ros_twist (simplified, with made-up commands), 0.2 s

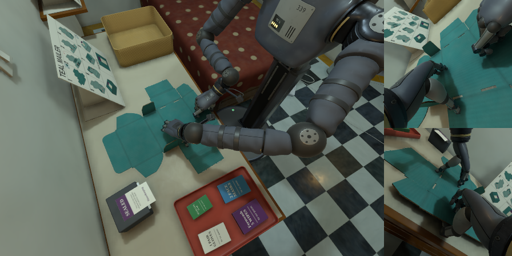R 415 -12 806, 16 0 -99, 99 0 16, 28, tips 16 17 106, 16 76 107, 6 43 75, -10 40 67, -22 39 60. L 569 22 812, 3 -2 -100, -18 98 -3, 96, tips 13 14 122, 21 -106 124, 3 -115 123, -13 -107 122, -28 -104 102. Camera 714 338 1513, -27 -39 -88, -85 52 3

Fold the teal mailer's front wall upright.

right_twist: {linear: {x: 0.009, y: -0.003, z: 0.053}, angular: {x: -0.02, y: -0.05, z: -0.01}}
right_gripper: {position: 0.028}
right_thumb: {thumb_x: 0.000, thumb_y: 0.000, thumb_z: 0.000}
right_index: {index_x: 0.000, index_y: 0.000, index_z: 0.000}
right_middle: {middle_x: 0.000, middle_y: 0.000, middle_z: 0.000}
right_ring: {ring_x: 0.000, ring_y: 0.000, ring_z: 0.000}
right_little: {little_x: 0.000, little_y: 0.000, little_z: 0.000}
left_twist: {linear: {x: 0.009, y: -0.001, z: 0.004}, angular: {x: 0.00, y: 0.00, z: 0.00}}
left_gripper: {position: 0.095}
left_thumb: {thumb_x: 0.000, thumb_y: 0.000, thumb_z: 0.000}
left_index: {index_x: 0.000, index_y: 0.000, index_z: 0.000}
left_middle: {middle_x: 0.002, middle_y: 0.017, middle_z: 0.000}
left_ring: {ring_x: 0.000, ring_y: 0.000, ring_z: 0.000}
left_little: {little_x: 0.000, little_y: 0.000, little_z: 0.000}
